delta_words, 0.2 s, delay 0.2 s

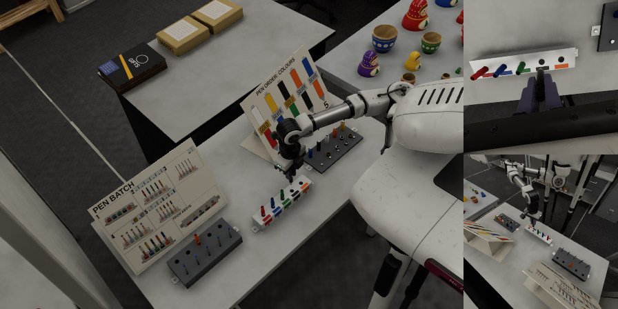R 51 1209 891, 0 100 0, 69 0 73, 13. Base. Camera 1362, -10 77 63, 99 13 0

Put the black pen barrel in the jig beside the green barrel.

R right 3 down 26 away 3 tipaway 0 close 13 B500500500
